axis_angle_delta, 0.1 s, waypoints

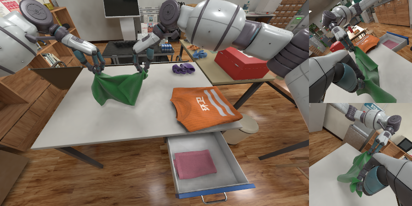R 731 3 1054, 0 7 -100, -3 100 7, 0, tips 21 49 153, 30 72 154, 6 66 156. L 737 245 1055, 0 -7 -100, 2 100 -7, 0, tips 20 -45 154, 29 -66 156, 5 -65 154. Base. Head -6 49. Camera 225 -8 1350, 66 -6 -75, -10 -100 0

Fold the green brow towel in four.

right position: -0.8 -0.1 1.2; rotation: 0.46 0.39 -0.80 0.7; thumb: 0.3 2.5 -1.0; index: -0.1 -1.2 -0.5; middle: 0.0 -1.2 -0.6
left position: -0.9 0.5 1.1; rotation: 0.30 0.14 -0.94 1.9; thumb: 0.4 -3.2 -1.3; index: 0.1 2.2 -0.9; middle: 0.2 0.9 -0.4
base: -0.1 0.0 0.0
head: -0.4 0.7
